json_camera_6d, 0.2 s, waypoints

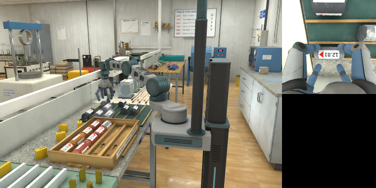R -282 35 1846, -2 96 27, -86 12 -50, 79, tips 0 -49 158, 49 0 158, 0 49 158, -49 0 158. Base. Camera 537, -1 -97 -24
{"arm": {"position": [-0.282, 0.035, 1.846], "rotation": [0.517, 0.244, -0.820, -0.855, 0.121, -0.504], "gripper": 0.079, "thumb": [0.000, -0.049, 0.158], "index": [0.049, 0.000, 0.158], "middle": [0.000, 0.049, 0.158], "ring": [-0.049, 0.000, 0.158]}, "base": [0.000, 0.000, 0.000]}

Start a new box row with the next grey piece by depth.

{"arm": {"position": [-0.282, 0.050, 1.850], "rotation": [0.518, 0.237, -0.822, -0.855, 0.130, -0.501], "gripper": 0.078, "thumb": [0.000, -0.049, 0.158], "index": [0.049, 0.000, 0.158], "middle": [0.000, 0.049, 0.158], "ring": [-0.049, 0.000, 0.158]}, "base": [0.000, 0.000, 0.000]}
